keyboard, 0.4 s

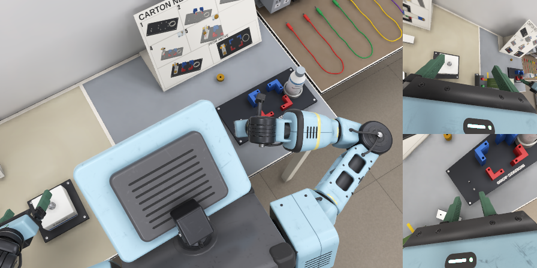R 146 1214 528, -8 88 46, 99 2 13, 42. L -436 1044 233, -3 64 77, 87 -35 33, 110. Base. Camera 1331, 0 93 38, 100 0 0

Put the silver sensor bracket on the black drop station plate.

R> a45 r14 s52 k3 e16 z3
